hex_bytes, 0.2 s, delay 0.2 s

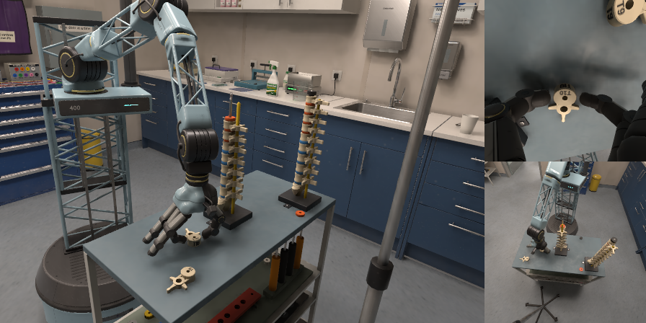R -103 542 770, -3 100 -2, -87 -4 -49, 45, tips 0 -36 158, 30 124 157, 0 33 160, -30 122 159. Camera 557, 2 36 93, 100 -6 0

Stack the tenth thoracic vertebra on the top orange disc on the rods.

800800800800800800B35800800800800800800800800800800800800
